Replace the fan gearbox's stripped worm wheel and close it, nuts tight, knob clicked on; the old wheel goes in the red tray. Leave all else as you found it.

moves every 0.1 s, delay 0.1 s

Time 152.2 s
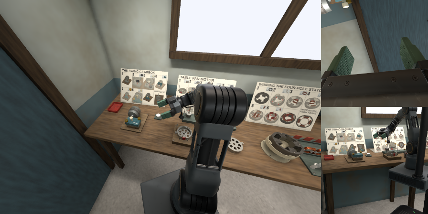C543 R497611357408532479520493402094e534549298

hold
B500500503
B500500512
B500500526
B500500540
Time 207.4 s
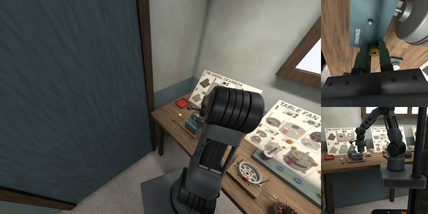C543 R564646359501600501535499594019e539548294

R500500500500443500500
R500500500500443500500
R500500500500447500510
R500500500500467500500
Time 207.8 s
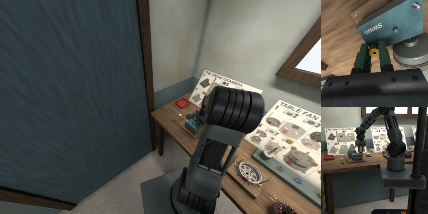C543 R564646359500600501455499589019e539548294

R500500500500488500500
hold
hold
hold
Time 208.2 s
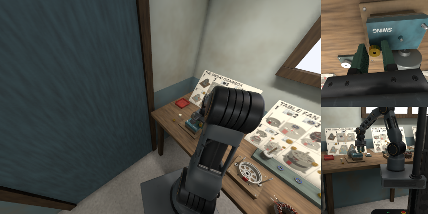C543 R564646359500600501431499572029e539548294

R500500500500504500500
R500500500500523500500
R500500500500544500500
R500500500500554500500
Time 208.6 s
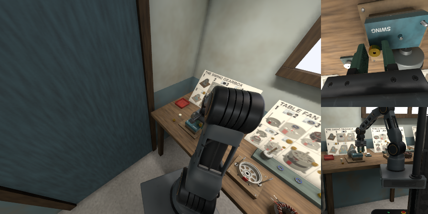C543 R564646359500600501435499576029e539548294

R500500500500556500500
R500500500500557500500
R500500500500557500500
R500500500500556500500
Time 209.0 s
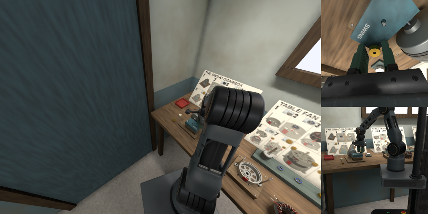C543 R564646358501600501508499600029e539548294

R500500500500557500500
R500500500500557500500
R500500500500557500500
R500500500500556500500
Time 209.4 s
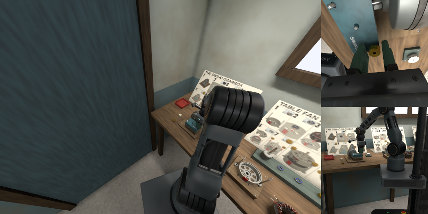C543 R564646358501600501579499561029e539548294

R500499500500556500500
R500499500500557500500
R500500500500557500500
R500501500500556500500
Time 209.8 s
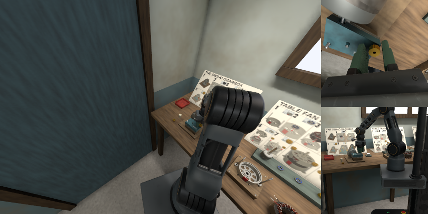C543 R564646358501600500596499472029e539548294

R500500500500556500500
R500500500501556500500
R500500500501553500471
R500500500500534500500
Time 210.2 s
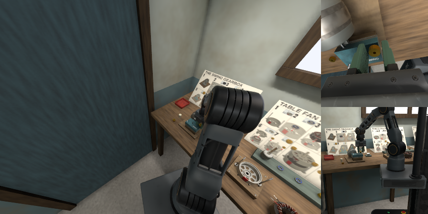C543 R564646359501600500545500410029e539548294

hold
hold
hold
hold
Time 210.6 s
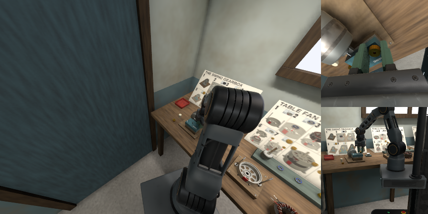C543 R564646359501600500516500401021e539548294

R500500500500496500500
R500500500500477500500
R500500500500456500500
R500500500500446500500
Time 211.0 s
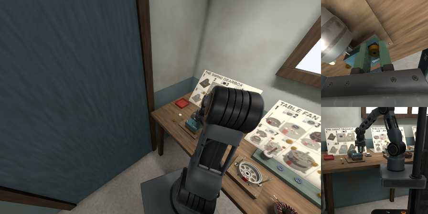C543 R564646359501600500529500404020e539548294

R500500500500444500500
R500500500500443500500
R500500500500443500500
R500500500500444500500
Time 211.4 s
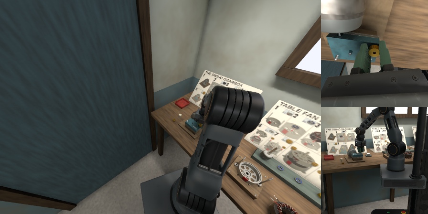C543 R564646359501600501590499456020e539548294

R500500500500444500500
R500500500500444500500
R500500500500443500500
R500500500500443499500
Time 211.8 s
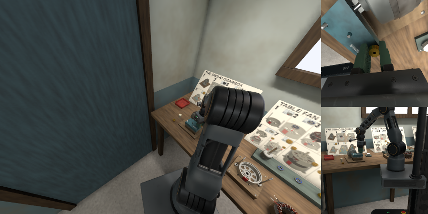C543 R564646359501600501593499536020e539548294

R500500500500443499500
R500500500500444500500
R500500500500444500500
R500499500500443500500
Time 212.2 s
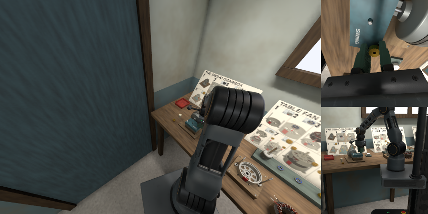C543 R564646359500600501536499593020e539548294

R500498500500443500500
R500497500500444500500
R500497500500448500500
R500498500500466500500
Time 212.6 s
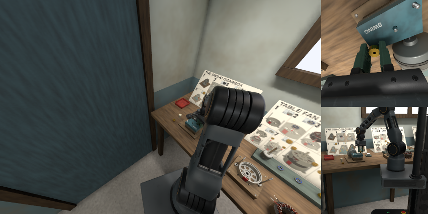C543 R564646359500600501455499589020e539548293

hold
hold
hold
R499491501
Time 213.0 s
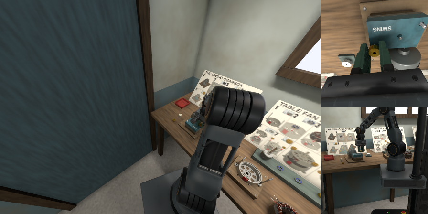C543 R564645358500600501431499572020e539548293

R496481502500504500500
R484479506500514500500
R471485511500525500500
R459495516500535500500
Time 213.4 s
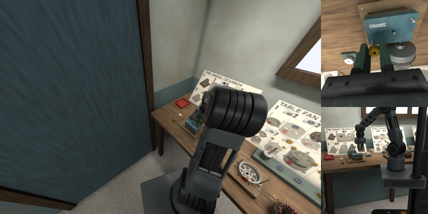C543 R561639360500600501438499578020e537546291

R453503518500541500500
R450510518500543500500
R451514518500543500500
R453519518501541500500
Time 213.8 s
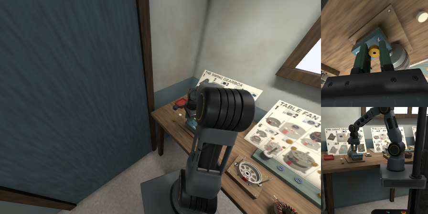C543 R543639367501600501489499599020e533547294

R455524518501540501500
R457530516501537501500
R462534514500534501500
R472535511500525500500
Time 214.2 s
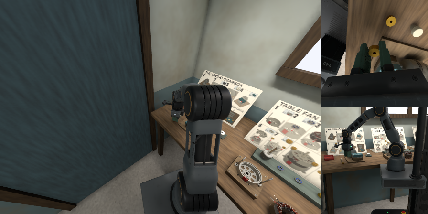C543 R523649374501600501545499589020e527551304

R483534507500516500500
R492527503
R498518501501502501512
hold
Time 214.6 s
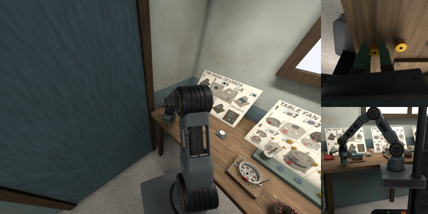C543 R514663377501600500567499574020e523558313

R501502500500500500500
hold
hold
R500500500
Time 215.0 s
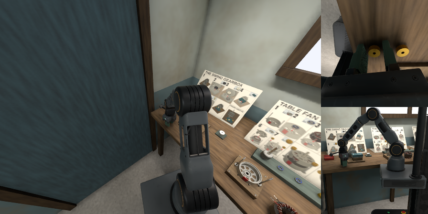C543 R514665377501600501567499574032e523558315

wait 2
R500490500
R502478499500500500537
R509466496500501500500
R519461493500503500500
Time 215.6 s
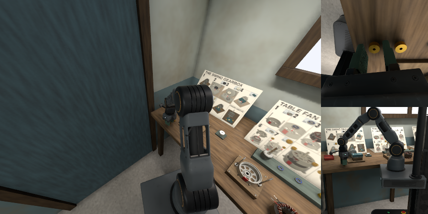C543 R515660377501600501567499574032e524557312

R529462489500504500500
R537468486500504500500
R542475483500505500500
R545480482500506500500
